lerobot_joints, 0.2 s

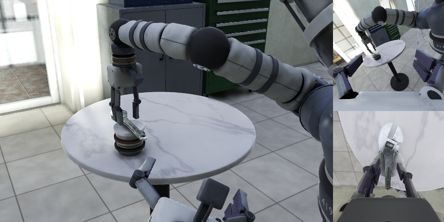R joints 143 -13 -68 69 58 -87 9, 497 -369 113, 0 0 -100, -86 -52 0, 44. L joints 142 65 59 104 9 -66 61, 369 120 222, -20 -98 -7, -90 21 -39, 120. Torso joints 369. Camera 423 518 504, -4 -92 -40, -100 4 0
{"right_j1.pos": 142.5, "right_j2.pos": -13.3, "right_j3.pos": -67.7, "right_j4.pos": 69.2, "right_j5.pos": 58.4, "right_j6.pos": -87.3, "right_j7.pos": 9.3, "right_grip.pos": 37, "left_j1.pos": 142.5, "left_j2.pos": 65.4, "left_j3.pos": 58.6, "left_j4.pos": 104.1, "left_j5.pos": 9.0, "left_j6.pos": -66.2, "left_j7.pos": 60.7, "left_grip.pos": 100, "t1.pos": 369.3}

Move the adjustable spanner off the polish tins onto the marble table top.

{"right_j1.pos": 141.9, "right_j2.pos": -13.5, "right_j3.pos": -67.1, "right_j4.pos": 70.3, "right_j5.pos": 58.8, "right_j6.pos": -85.9, "right_j7.pos": 8.8, "right_grip.pos": 37, "left_j1.pos": 142.5, "left_j2.pos": 65.4, "left_j3.pos": 58.6, "left_j4.pos": 104.1, "left_j5.pos": 9.0, "left_j6.pos": -66.2, "left_j7.pos": 60.7, "left_grip.pos": 100, "t1.pos": 369.3}
